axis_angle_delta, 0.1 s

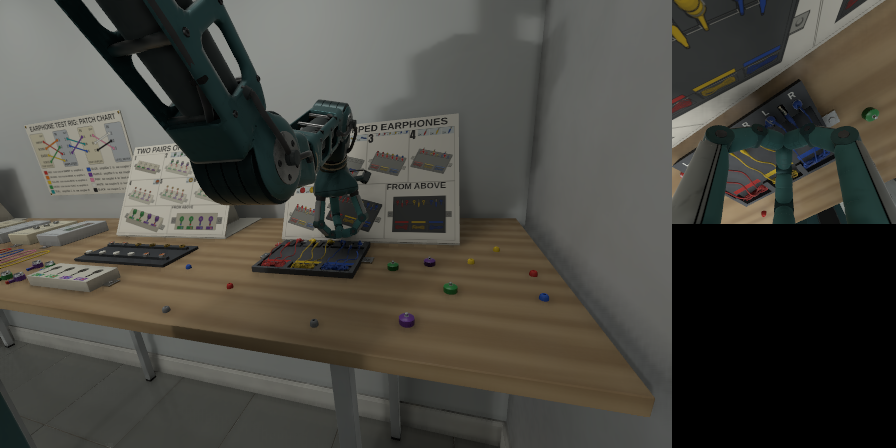R 333 419 34, 1 -13 -99, -9 -99 13, 0, tips 0 -9 135, 7 4 136, -7 4 135. Base. Camera 195 -172 255, 20 93 -30, 97 -24 -10

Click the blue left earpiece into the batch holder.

position: -0.7 1.0 0.6; rotation: 0.99 0.13 0.07 6.8; gripper: 0.2; thumb: 0.0 0.0 0.1; index: 0.0 0.0 0.1; middle: 0.1 0.0 0.1
base: 0.0 0.0 0.0
